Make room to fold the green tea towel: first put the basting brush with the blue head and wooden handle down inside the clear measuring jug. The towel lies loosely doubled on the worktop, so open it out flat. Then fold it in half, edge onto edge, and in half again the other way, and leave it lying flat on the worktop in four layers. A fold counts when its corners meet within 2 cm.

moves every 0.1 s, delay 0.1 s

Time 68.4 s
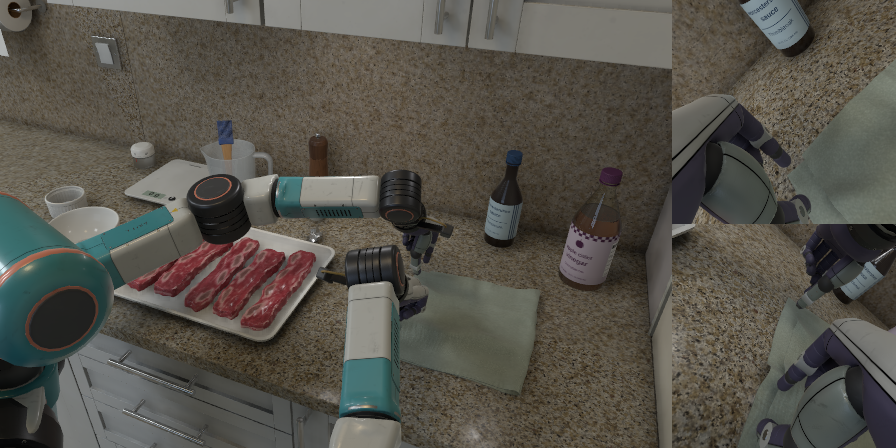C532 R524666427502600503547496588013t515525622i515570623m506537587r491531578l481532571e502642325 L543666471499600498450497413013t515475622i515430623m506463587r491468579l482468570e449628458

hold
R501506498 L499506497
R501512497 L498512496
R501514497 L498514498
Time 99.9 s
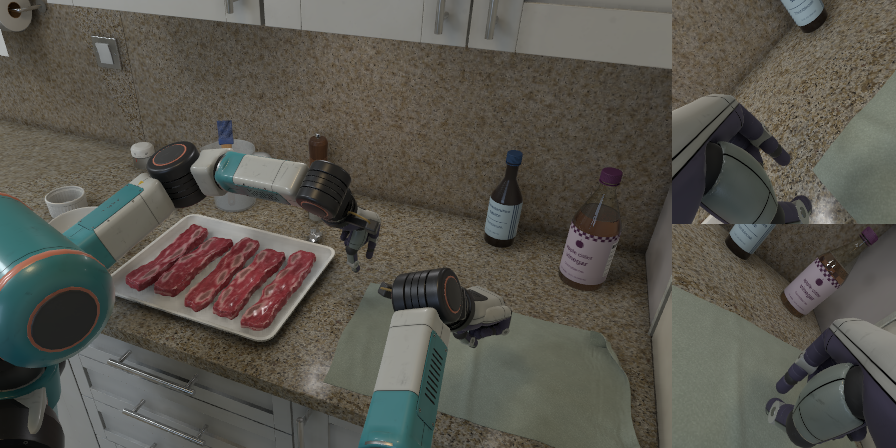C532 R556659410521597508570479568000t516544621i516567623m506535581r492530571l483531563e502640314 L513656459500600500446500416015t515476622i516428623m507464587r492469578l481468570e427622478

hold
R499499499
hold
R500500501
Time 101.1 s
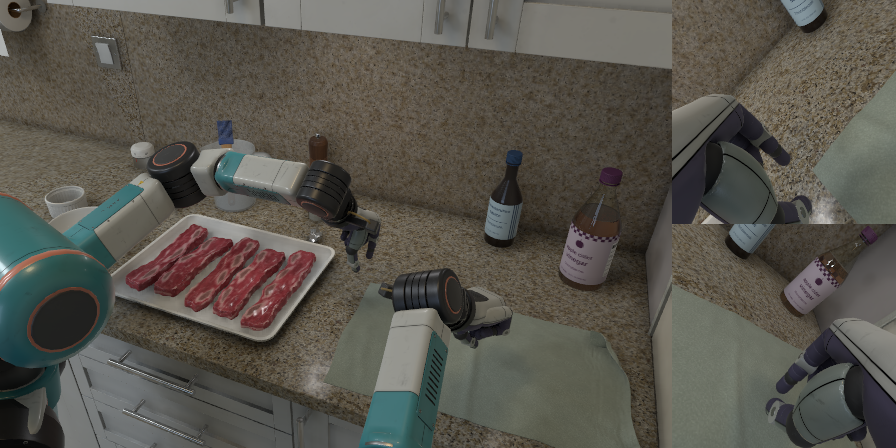C532 R556659410521597508570479568000t516544621i516567623m506535581r492530571l483531563e502640314 L513656459500600500446500416015t515476622i516428623m507464587r492469578l481468570e427622478

hold
R499499500
hold
hold
R500500500
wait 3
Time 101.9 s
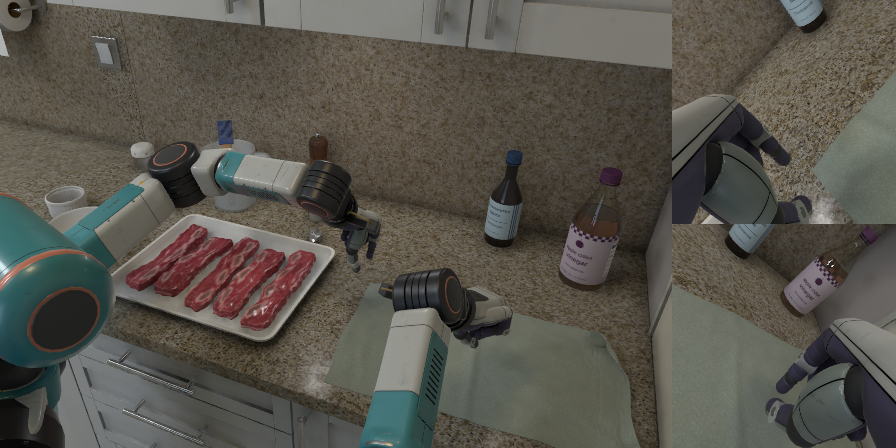C532 R556659410521597508570479568000t516544621i516567623m506535581r492530571l483531563e502640314 L513656459500600500446500416015t515476622i516428623m507464587r492469578l481468570e427622478

hold
R500499500 L500499500
R500500499 L501500499
hold
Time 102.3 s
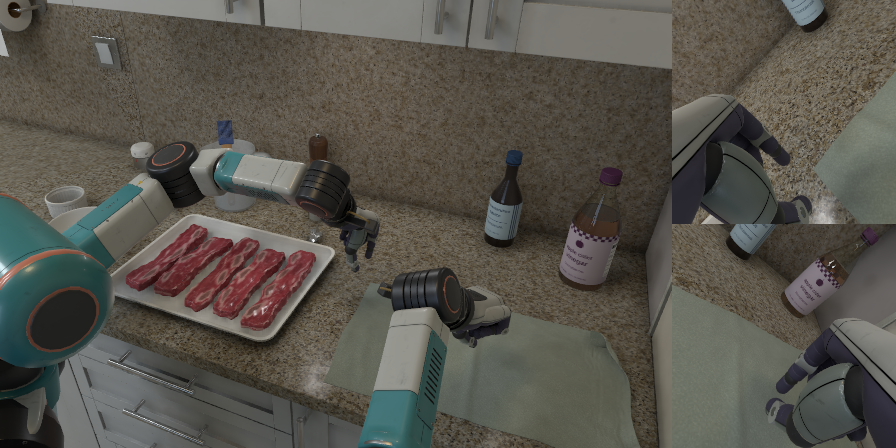C532 R556659410521597508570479568000t516544621i516567623m506535581r492530571l483531563e502640315 L513656459500600500446500416015t515476622i516428623m507464587r492469578l481468570e427622478

R500499499
hold
hold
R499499501
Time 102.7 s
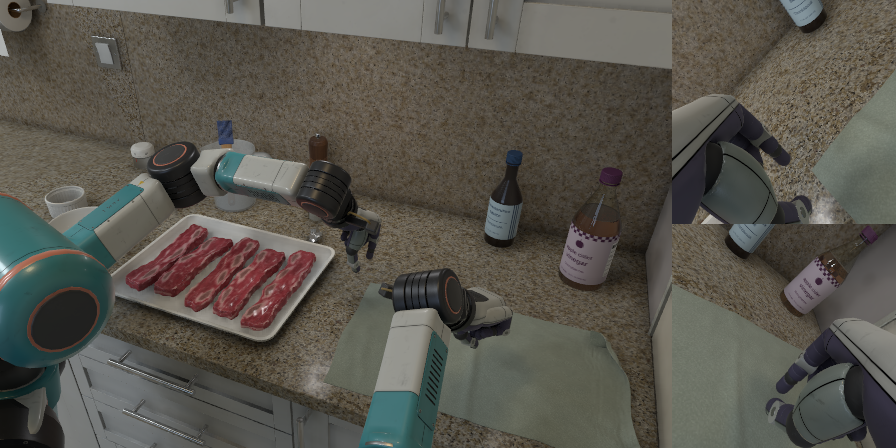C532 R556659410521597508570479568000t516544621i516567623m506535581r492530571l483531563e502640314 L513656459500600500446500416015t515476622i516428623m507464587r492469578l481468570e427622477

hold
hold
hold
L500499500
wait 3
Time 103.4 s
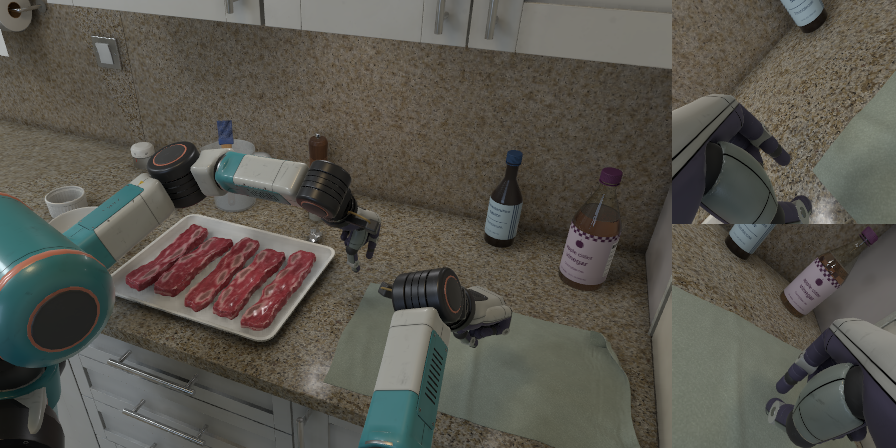C532 R556659410521597508570479568000t516544621i516567623m506535581r492530571l483531563e502640315 L513656459500600500446500416015t515476622i516428623m507464587r492469578l481468570e427622478

hold
hold
hold
R499499499
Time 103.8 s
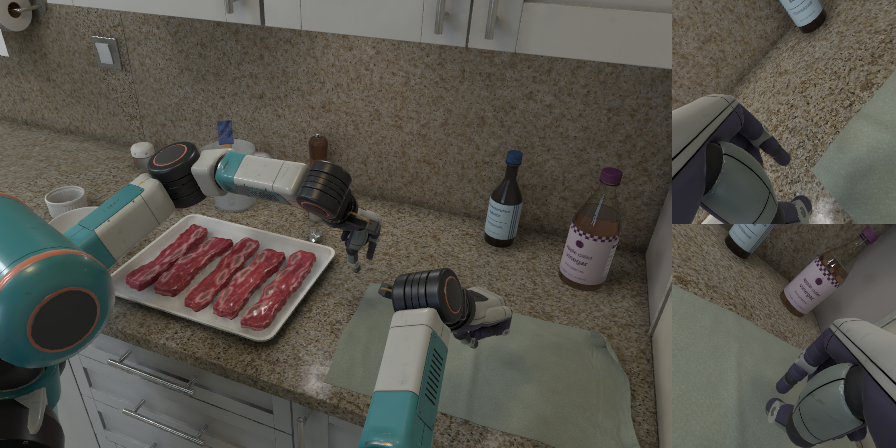C532 R556659410521597508570479568000t516544621i516567623m506535581r492530571l483531563e502640314 L513656459500600500446500416015t515476622i516428623m507464587r492469578l481468570e427622477

R500500500
R500500501
R499499501
hold
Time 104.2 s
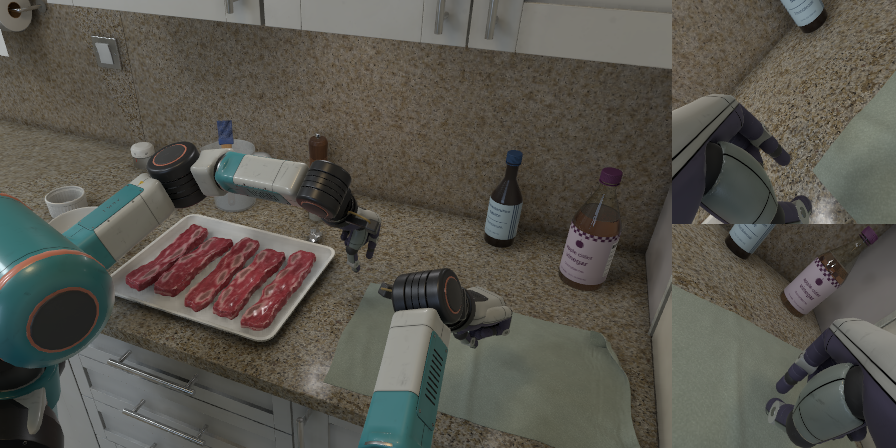C532 R556659410521597508570479568000t516544621i516567623m506535581r492530571l483531563e502640314 L513656459500600500446500416015t515476622i516428623m507464587r492469578l481468570e427622478

hold
hold
hold
hold
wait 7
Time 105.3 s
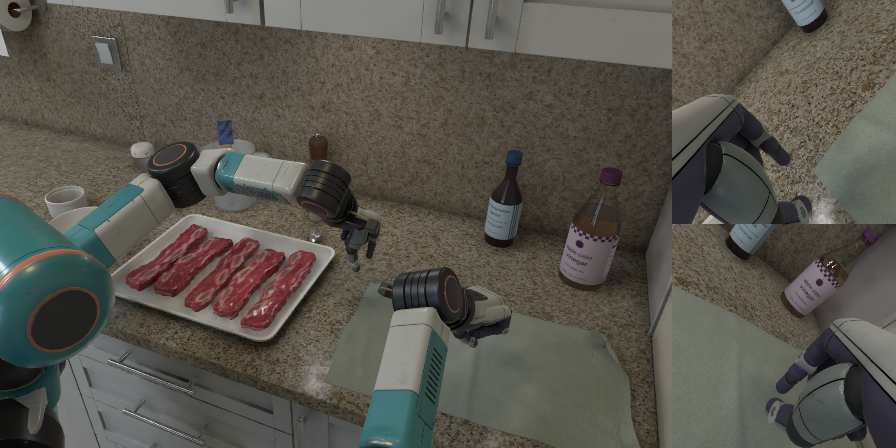C532 R556659410521597508570479568000t516544621i516567623m506535581r492530571l483531563e502640315 L513656459500600500446500416015t515476622i516428623m507464587r492469578l481468570e427622478

hold
hold
R499499498
hold
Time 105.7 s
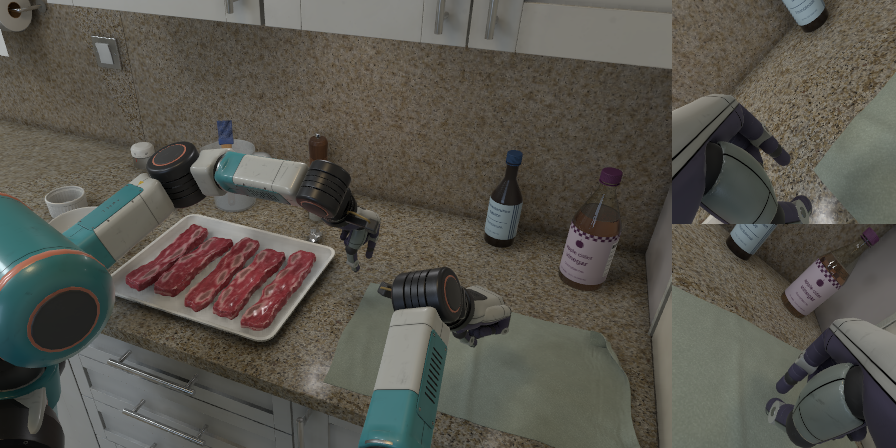C532 R556659410521597508570479569000t516544621i516567623m506535581r492530571l483531563e502640315 L512656459500600500446500416015t515476622i516428623m507464587r492469578l481468570e427622478

hold
hold
hold
hold
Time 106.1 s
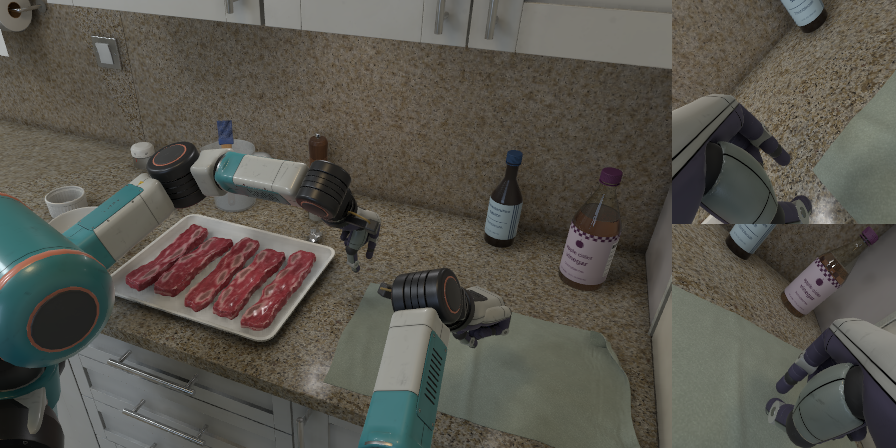C532 R556659410521597508570479568000t516544621i516567623m506535581r492530571l483531563e502640314 L513656459500600500446500416015t515476622i516428623m507464587r492469578l481468570e427622477

hold
L499499500
hold
hold
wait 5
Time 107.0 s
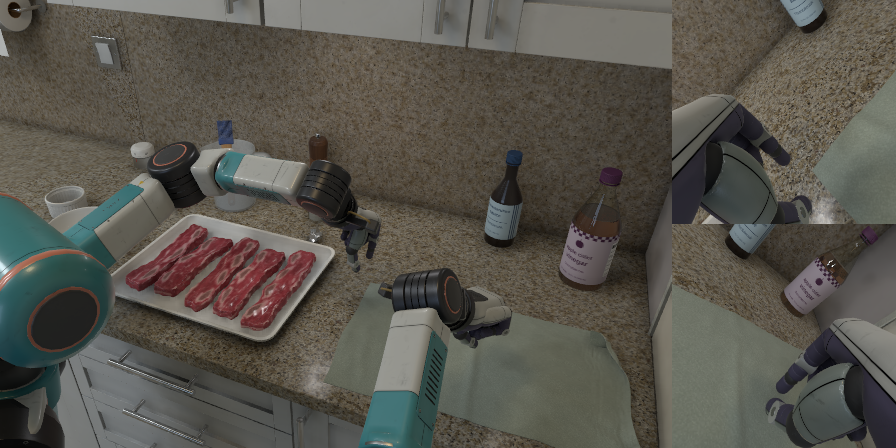C532 R556659410521597508570479568000t516544621i516567623m506535581r492530571l483531563e502640314 L513656459500600500446500416015t515476622i516428623m507464587r492469578l481468570e427622478

hold
hold
hold
R500499500 L500500500
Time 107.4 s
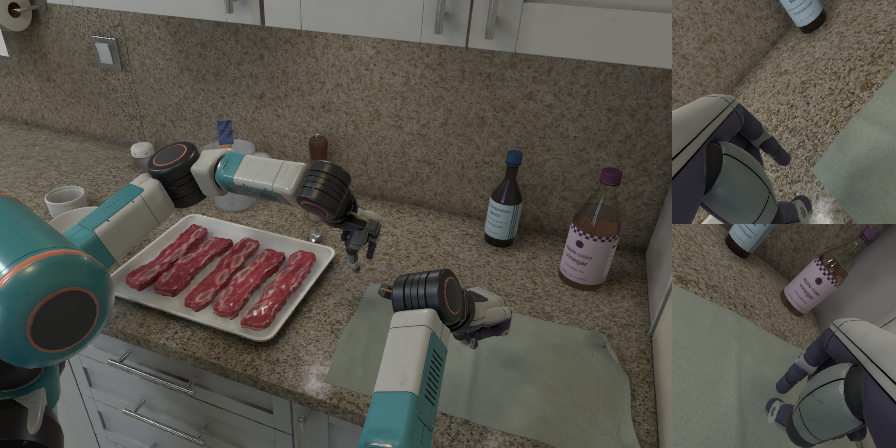C532 R556659409521597508570479568000t516544621i516567623m506535581r492530571l483531563e502640314 L513655458500600500446500416015t515476622i516428623m507464587r492469578l481468570e427622477

R500499501 L499500501
hold
R499500501
hold
